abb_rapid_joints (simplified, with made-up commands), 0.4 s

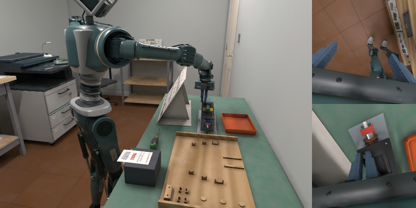R joints 83 42 -103 65 -87 72 -6, 559 -327 90, 0 0 -100, 49 -87 0, 8. L joints -31 114 31 121 107 -78 42, 367 327 270, 0 0 -100, 0 -100 0, 110. Torso joints 511. Base. Camera -431 -1116 532, 58 74 -35, 78 -62 -1
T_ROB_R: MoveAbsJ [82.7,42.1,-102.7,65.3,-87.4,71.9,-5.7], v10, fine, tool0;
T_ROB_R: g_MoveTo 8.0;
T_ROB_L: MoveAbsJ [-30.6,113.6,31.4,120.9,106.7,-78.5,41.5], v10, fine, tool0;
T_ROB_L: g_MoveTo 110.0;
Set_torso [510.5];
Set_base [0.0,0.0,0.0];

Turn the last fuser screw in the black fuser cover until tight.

T_ROB_R: MoveAbsJ [83.2,42.0,-103.9,65.3,-86.8,70.8,50.6], v20, fine, tool0;
T_ROB_R: g_MoveTo 0.0;
T_ROB_L: MoveAbsJ [-30.8,113.7,31.5,120.8,106.8,-78.4,41.5], v10, fine, tool0;
Set_base [-0.1,-0.1,0.0];
